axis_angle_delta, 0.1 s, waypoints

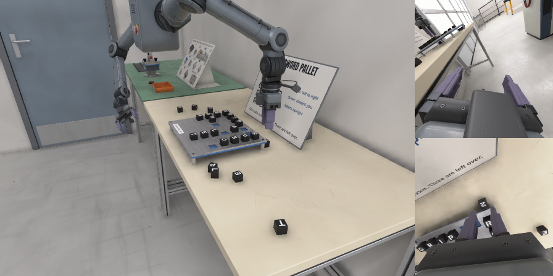R 258 -635 936, 0 0 -100, -25 -97 0, 31. L -191 -19 770, 8 -98 -20, -79 6 -60, 94. Base. Camera -263 -1388 1324, 32 84 -45, 93 -36 -2

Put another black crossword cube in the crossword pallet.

right position: 0.0 0.0 -0.3; rotation: 0.00 0.00 -1.00 8.0
left position: 0.0 0.0 0.0
base: -0.1 0.0 0.0
